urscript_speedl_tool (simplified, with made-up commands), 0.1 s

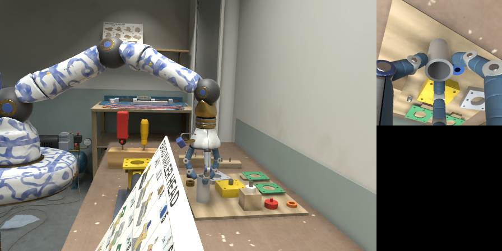R 56 313 874, 0 100 0, -15 0 99, 38, tips 0 -26 147, 24 14 146, -24 14 146. Base. Camera 400, 1 18 98, 100 -3 0

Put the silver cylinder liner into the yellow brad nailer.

speedl(in_tool([0.000, 0.000, 0.000, 0.00, 0.00, 0.00]), a=5)
rq_move(216)
set_thumb([0.000, 0.123, -0.029])
set_index([-0.143, -0.078, -0.039])
set_middle([0.142, -0.078, -0.039])
set_base([0.000, 0.000, 0.00])
